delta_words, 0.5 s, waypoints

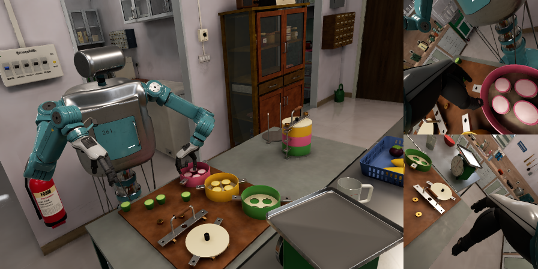R -368 413 737, -1 100 0, 77 0 -64, 96, tips 15 -12 123, 21 106 124, 4 106 125. L -138 609 1063, 0 100 0, 96 0 26, 34, tips 15 -13 125, 15 -81 126, 6 -43 73. Base. Camera 714, -4 38 92, 99 11 0

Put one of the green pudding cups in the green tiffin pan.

R right 0 L right 0 tipaway 0 close 1t500500500i500501500m500500501 B515504456
